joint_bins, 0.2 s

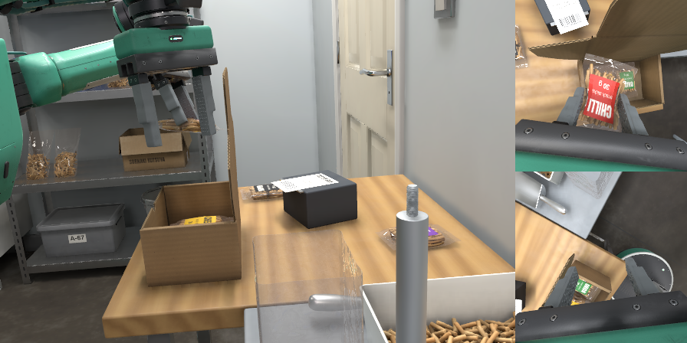R joints 115 46 -94 114 -75 100 -64, 510 -215 1039, 8 -11 -99, -76 -65 1, 68. L joints 100 44 -78 130 87 -84 74, 476 100 1007, 36 -25 -90, -26 -95 16, 48. Torso joints 514. Base. Camera 596 -817 1146, 0 96 -26, 100 -2 -7

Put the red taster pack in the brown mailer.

128 128 128 128 128 128 128 158 127 97 116 124 110 120 175 112 128 128 128 128
